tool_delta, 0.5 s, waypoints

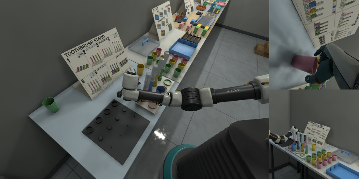R 44 574 581, 55 71 45, -64 0 77, 48, tips 14 4 125, 15 89 125, 6 44 74, -10 40 66, -21 39 60. Base. Camera 643, 6 76 65, 100 -8 0

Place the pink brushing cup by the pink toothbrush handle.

R500500500499500500492t500504500i500491500m500500499r500500500l500500500 B500500500
